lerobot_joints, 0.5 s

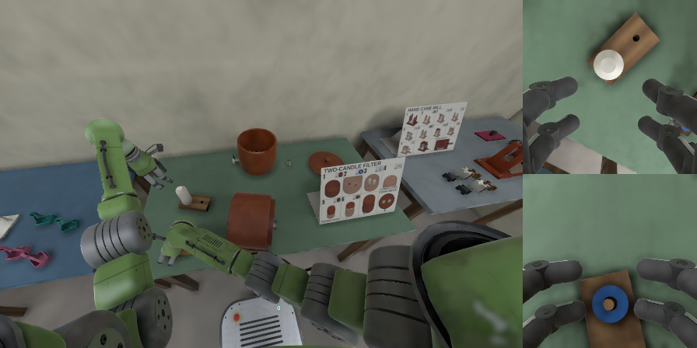R joints -54 19 21 50 33 -71 84, 404 333 25, 13 51 -85, 97 -24 0, 39, tips 18 -27 131, 18 27 131, -18 27 131, -18 -28 130. L joints 17 19 71 21 63 -134 64, 615 304 246, 13 -19 -97, -89 -46 -3, 52, tips 18 34 147, 18 -34 147, -18 -35 146, -18 34 147. Torso joints 737. Base. Head -10 50. Camera 110 -11 799, 63 -11 -77, -17 -98 0
{"right_j1.pos": -54.2, "right_j2.pos": 18.8, "right_j3.pos": 20.7, "right_j4.pos": 50.3, "right_j5.pos": 32.5, "right_j6.pos": -70.6, "right_j7.pos": 83.7, "right_grip.pos": 31, "right_thumb_x.pos": 18.5, "right_thumb_y.pos": -27.3, "right_thumb_z.pos": 130.7, "right_index_x.pos": 18.4, "right_index_y.pos": 27.3, "right_index_z.pos": 131.0, "right_middle_x.pos": -18.4, "right_middle_y.pos": 27.1, "right_middle_z.pos": 130.7, "right_ring_x.pos": -18.4, "right_ring_y.pos": -27.8, "right_ring_z.pos": 130.4, "left_j1.pos": 17.0, "left_j2.pos": 19.3, "left_j3.pos": 70.5, "left_j4.pos": 20.7, "left_j5.pos": 63.2, "left_j6.pos": -134.4, "left_j7.pos": 64.2, "left_grip.pos": 41, "left_thumb_x.pos": 18.3, "left_thumb_y.pos": 34.0, "left_thumb_z.pos": 146.6, "left_index_x.pos": 18.4, "left_index_y.pos": -34.3, "left_index_z.pos": 146.5, "left_middle_x.pos": -18.4, "left_middle_y.pos": -34.7, "left_middle_z.pos": 146.5, "left_ring_x.pos": -18.4, "left_ring_y.pos": 34.1, "left_ring_z.pos": 146.6, "t1.pos": 736.5, "forward.pos": 0.0, "left.pos": 0.0, "turn_left.pos": 0.0, "pan.pos": -10.1, "tilt.pos": 50.0}

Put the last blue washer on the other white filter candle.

{"right_j1.pos": -54.2, "right_j2.pos": 18.8, "right_j3.pos": 20.7, "right_j4.pos": 50.3, "right_j5.pos": 32.5, "right_j6.pos": -70.6, "right_j7.pos": 83.7, "right_grip.pos": 19, "right_thumb_x.pos": 18.5, "right_thumb_y.pos": -21.2, "right_thumb_z.pos": 130.8, "right_index_x.pos": 18.4, "right_index_y.pos": 17.7, "right_index_z.pos": 130.9, "right_middle_x.pos": -18.4, "right_middle_y.pos": 17.6, "right_middle_z.pos": 130.6, "right_ring_x.pos": -18.4, "right_ring_y.pos": -18.4, "right_ring_z.pos": 130.4, "left_j1.pos": 17.0, "left_j2.pos": 19.3, "left_j3.pos": 70.5, "left_j4.pos": 20.7, "left_j5.pos": 63.2, "left_j6.pos": -134.4, "left_j7.pos": 64.2, "left_grip.pos": 42, "left_thumb_x.pos": 18.3, "left_thumb_y.pos": 34.2, "left_thumb_z.pos": 146.6, "left_index_x.pos": 18.4, "left_index_y.pos": -34.2, "left_index_z.pos": 146.6, "left_middle_x.pos": -18.4, "left_middle_y.pos": -34.6, "left_middle_z.pos": 146.5, "left_ring_x.pos": -18.4, "left_ring_y.pos": 34.0, "left_ring_z.pos": 146.7, "t1.pos": 736.5, "forward.pos": 0.1, "left.pos": 0.1, "turn_left.pos": 0.0, "pan.pos": -10.1, "tilt.pos": 50.0}
